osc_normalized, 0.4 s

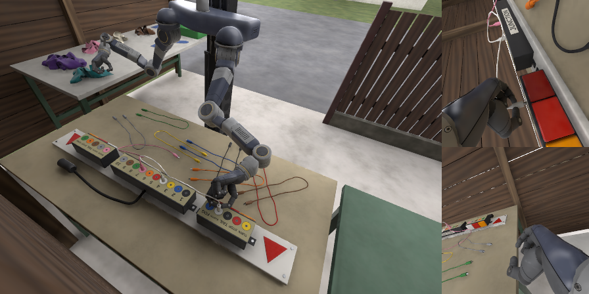R 397 -428 923, 7 81 -58, 100 -9 0, 11, tips 17 29 106, 18 66 108, 6 44 75, -10 40 66, -22 39 60. L 591 607 879, 81 45 -39, -52 85 -10, 2, tips 16 -34 106, 18 -56 108, 6 -45 62, -10 -43 56, -22 -42 51. Base. Camera 861 804 1482, -57 -43 -70, -65 76 6

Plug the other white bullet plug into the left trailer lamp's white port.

[-0.001, -0.002, -0.001, 0.000, 0.000, 0.000, 0.78, 0.000, 0.000, 0.000, 0.000, 0.000, 0.000, 0.000, 0.000, 0.000, 0.000, 0.000, 0.000, 0.000, 0.000, 0.000, -0.010, -0.014, -0.045, -0.161, 0.255, -0.032, 1.00, 0.002, -0.010, -0.006, 0.003, 0.011, -0.005, 0.000, 0.000, 0.000, 0.000, 0.000, 0.000, 0.000, 0.000, 0.000, 0.000, 0.000, 0.000]
